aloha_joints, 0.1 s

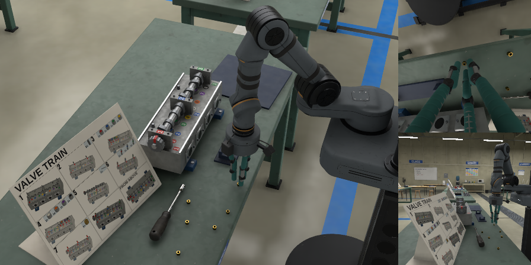R joints -15 -25 31 146 -2 3 8, 381 185 35, 0 0 -100, -53 85 0, 20. Torso joints 756. Base. Camera 58 1404 1320, 27 -70 -66, -93 -36 1
[-0.262, -0.444, 0.542, 2.553, -0.029, 0.056, 0.148, 0.16, 0.756, 0.000, 0.000, 0.000]

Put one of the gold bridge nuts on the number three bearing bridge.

[-0.252, -0.452, 0.607, 2.552, 0.003, -0.019, 0.154, 0.16, 0.756, 0.000, 0.000, 0.000]
